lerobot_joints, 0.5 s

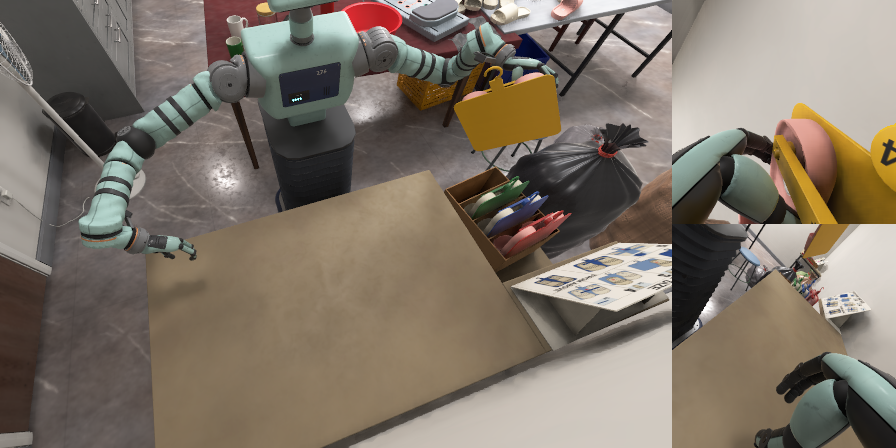R joints 33 76 -12 69 148 -110 -46, 466 -485 927, 1 1 -100, 25 97 2, 40, tips 12 13 104, 17 66 105, 3 66 106. L joints 6 62 46 130 62 -89 92, 445 505 1179, 79 -1 -62, -46 -68 -57, 73, tips 12 4 105, 18 -81 105, 4 -82 106. Torso joints 221. Base. Camera 941 -200 1715, -48 16 -86, 32 95 0
{"right_j1.pos": 33.2, "right_j2.pos": 76.0, "right_j3.pos": -12.5, "right_j4.pos": 68.9, "right_j5.pos": 148.2, "right_j6.pos": -109.8, "right_j7.pos": -46.3, "right_grip.pos": 49, "right_thumb_x.pos": 12.1, "right_thumb_y.pos": 13.4, "right_thumb_z.pos": 104.3, "right_index_x.pos": 17.4, "right_index_y.pos": 65.6, "right_index_z.pos": 105.1, "right_middle_x.pos": 3.1, "right_middle_y.pos": 66.1, "right_middle_z.pos": 105.5, "left_j1.pos": 6.1, "left_j2.pos": 61.8, "left_j3.pos": 46.1, "left_j4.pos": 129.6, "left_j5.pos": 62.3, "left_j6.pos": -88.6, "left_j7.pos": 91.9, "left_grip.pos": 91, "left_thumb_x.pos": 11.5, "left_thumb_y.pos": 4.3, "left_thumb_z.pos": 104.9, "left_index_x.pos": 18.0, "left_index_y.pos": -80.6, "left_index_z.pos": 105.2, "left_middle_x.pos": 4.0, "left_middle_y.pos": -82.2, "left_middle_z.pos": 105.6, "t1.pos": 221.5, "forward.pos": 0.0, "left.pos": 0.0, "turn_left.pos": 0.0}

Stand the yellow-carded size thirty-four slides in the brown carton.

{"right_j1.pos": 33.2, "right_j2.pos": 76.0, "right_j3.pos": -12.4, "right_j4.pos": 68.9, "right_j5.pos": 148.2, "right_j6.pos": -109.8, "right_j7.pos": -46.3, "right_grip.pos": 49, "right_thumb_x.pos": 12.2, "right_thumb_y.pos": 13.5, "right_thumb_z.pos": 104.4, "right_index_x.pos": 18.1, "right_index_y.pos": 65.4, "right_index_z.pos": 105.3, "right_middle_x.pos": 3.1, "right_middle_y.pos": 66.1, "right_middle_z.pos": 105.5, "left_j1.pos": 6.9, "left_j2.pos": 60.2, "left_j3.pos": 46.5, "left_j4.pos": 126.8, "left_j5.pos": 60.0, "left_j6.pos": -101.8, "left_j7.pos": 111.5, "left_grip.pos": 73, "left_thumb_x.pos": 13.1, "left_thumb_y.pos": -23.6, "left_thumb_z.pos": 106.8, "left_index_x.pos": 17.5, "left_index_y.pos": -60.0, "left_index_z.pos": 105.5, "left_middle_x.pos": 3.8, "left_middle_y.pos": -69.2, "left_middle_z.pos": 104.4, "t1.pos": 221.5, "forward.pos": 0.0, "left.pos": 0.0, "turn_left.pos": 0.0}
